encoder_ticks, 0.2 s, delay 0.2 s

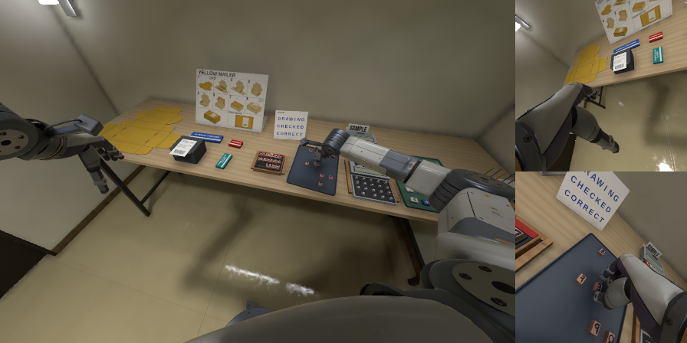R joints 54 62 -65 90 -139 62 -118, 612 -435 25, 0 0 -100, 89 -46 0, 5, tips 15 32 124, 16 59 125, 6 44 72, -10 40 64, -21 39 58. L joints 65 57 -42 121 61 -97 49, 518 260 257, 0 0 -100, -100 0 0, 96, tips 15 12 123, 21 -106 124, 4 -106 125, -13 -107 122, -28 -104 102. Torso joints 642. Base. Camera 128 -21 573, 66 -18 -73, -26 -96 0
2665,2754,1309,3068,471,2758,708,5,15,32,124,16,59,125,6,44,72,-10,40,64,-21,39,58,2788,2698,1572,3429,2740,941,2603,96,15,12,123,21,-106,124,4,-106,125,-13,-107,122,-28,-104,102,642,0,0,2048

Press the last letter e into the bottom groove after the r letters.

2716,2716,1319,3119,468,2869,738,0,17,48,118,18,44,120,6,44,68,-10,40,59,-20,40,55,2788,2697,1572,3428,2739,941,2603,96,15,12,123,21,-106,124,4,-106,125,-13,-107,122,-28,-104,102,642,0,0,2048
